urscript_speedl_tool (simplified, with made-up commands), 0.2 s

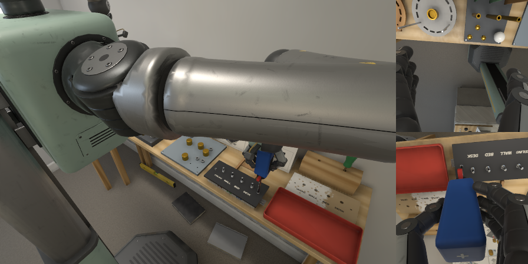R 176 471 439, 10 99 11, -77 1 64, 36, tips 0 -27 145, 23 23 146, 0 26 147, -23 24 146. L -385 305 914, 0 100 0, 77 0 -64, 126, tips 0 76 145, 23 -74 147, 0 -74 147, -23 -74 147. Base. Camera 654, -4 61 79, 100 6 0

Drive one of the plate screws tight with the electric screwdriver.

right: speedl(in_tool([-0.015, 0.061, -0.097, 0.00, 0.00, 0.00]), a=5)
right: rq_move(213)
right: set_thumb([0.000, 0.006, -0.012])
right: set_index([0.000, 0.005, 0.000])
right: set_middle([0.000, 0.000, 0.000])
right: set_ring([0.000, 0.005, 0.000])
left: speedl(in_tool([0.004, 0.009, -0.001, 0.00, 0.00, 0.00]), a=5)
left: rq_move(0)
left: set_thumb([0.000, 0.000, 0.000])
left: set_index([0.000, 0.000, 0.000])
left: set_middle([0.000, 0.000, 0.000])
left: set_ring([0.000, 0.000, 0.000])
set_base([0.000, 0.000, 0.00])
